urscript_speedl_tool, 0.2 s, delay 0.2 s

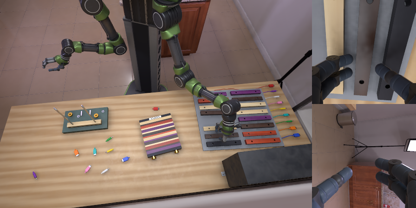R -767 955 803, -90 26 -36, -24 -97 -10, 34, tips 0 -26 146, 12 25 146, -12 25 146. L 383 1017 336, 0 100 0, 6 0 -100, 33, tips 0 26 145, 12 -25 146, -12 -25 146. Base. Camera 1923, 0 88 47, 100 0 0

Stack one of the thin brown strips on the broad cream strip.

speedl(in_tool([0.000, 0.000, 0.000, 0.00, 0.00, 0.00]), a=5) # right
rq_move(186) # right
set_thumb([0.000, 0.000, 0.000]) # right
set_index([0.000, 0.000, 0.000]) # right
set_middle([0.000, 0.000, 0.000]) # right
speedl(in_tool([0.000, -0.002, 0.032, 0.00, 0.00, 0.00]), a=5) # left
rq_move(188) # left
set_thumb([0.000, 0.000, 0.000]) # left
set_index([0.000, 0.000, 0.000]) # left
set_middle([0.000, 0.000, 0.000]) # left
set_base([0.000, 0.000, 0.00])
